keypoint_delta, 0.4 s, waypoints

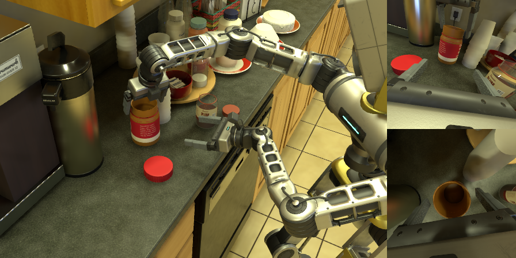R -126 796 1057, -19 94 29, 83 0 56, 110. L 36 854 1005, -92 17 36, 36 0 93, 110. Camera 934, 2 64 76, 100 -3 0

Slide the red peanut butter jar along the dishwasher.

R500500500533500522466500477 L500500500
